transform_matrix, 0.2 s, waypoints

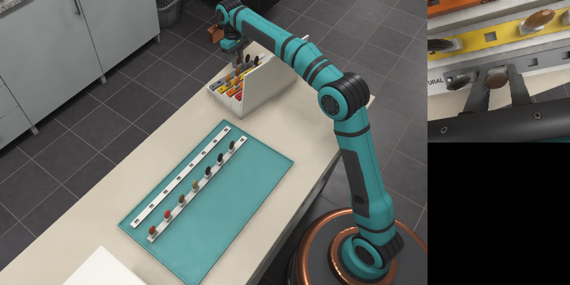R 889 -108 78, -29 2 -96, 6 100 0, 25. Base. Camera 150 753 1096, 42 -41 -81, -70 -72 0
matrix: -0.955 0.058 -0.290 0.889 0.055 0.998 0.019 -0.108 0.290 0.002 -0.957 0.078; gripper: 0.025
base: 0.000 0.000 0.000

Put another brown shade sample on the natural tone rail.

matrix: -0.955 0.058 -0.290 0.890 0.055 0.998 0.019 -0.107 0.290 0.002 -0.957 0.073; gripper: 0.017
